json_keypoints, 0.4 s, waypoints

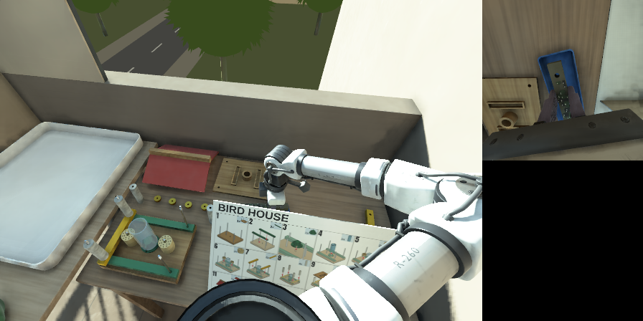R 656 -59 71, 1 0 -100, -99 -11 -1, 21. Base. Camera 249 7 718, 68 6 -73, 9 -100 0
{"arm": {"points": [655.2, -58.8, 190.5, 676.2, -56.5, 70.6, 635.7, -60.9, 70.4]}, "base": [0.0, 0.0, 0.000]}

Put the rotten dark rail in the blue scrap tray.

{"arm": {"points": [654.9, -47.5, 150.2, 664.5, -46.4, 30.2, 644.6, -48.7, 30.2]}, "base": [0.1, 0.0, 0.000]}
